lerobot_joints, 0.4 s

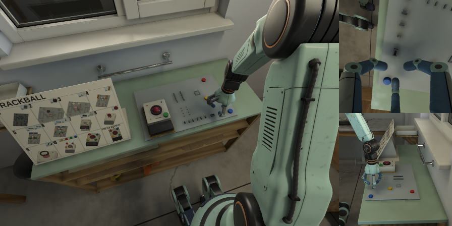R joints 23 28 111 9 31 -13, 395 -181 46, -1 1 -100, 95 -30 -1, 38, tips 0 -27 133, 24 13 132, -23 13 133. Torso joints 172. Base. Head -17 57. Camera 46 189 698, 52 -16 -84, -30 -95 0
{"j1.pos": 23.1, "j2.pos": 28.5, "j3.pos": 111.0, "j4.pos": 8.9, "j5.pos": 31.2, "j6.pos": -12.7, "grip.pos": 27, "thumb_x.pos": 0.0, "thumb_y.pos": -27.1, "thumb_z.pos": 132.5, "index_x.pos": 23.7, "index_y.pos": 13.3, "index_z.pos": 132.4, "middle_x.pos": -23.3, "middle_y.pos": 13.4, "middle_z.pos": 132.9, "t1.pos": 171.7, "forward.pos": 0.0, "left.pos": 0.0, "turn_left.pos": 0.0, "pan.pos": -17.3, "tilt.pos": 57.2}

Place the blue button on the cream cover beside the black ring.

{"j1.pos": 31.0, "j2.pos": 33.4, "j3.pos": 106.2, "j4.pos": 10.7, "j5.pos": 31.9, "j6.pos": -38.8, "grip.pos": 27, "thumb_x.pos": 0.0, "thumb_y.pos": -27.1, "thumb_z.pos": 132.6, "index_x.pos": 24.0, "index_y.pos": 13.8, "index_z.pos": 132.4, "middle_x.pos": -24.0, "middle_y.pos": 13.5, "middle_z.pos": 132.9, "t1.pos": 171.7, "forward.pos": 0.0, "left.pos": 0.0, "turn_left.pos": 0.0, "pan.pos": -17.3, "tilt.pos": 57.2}
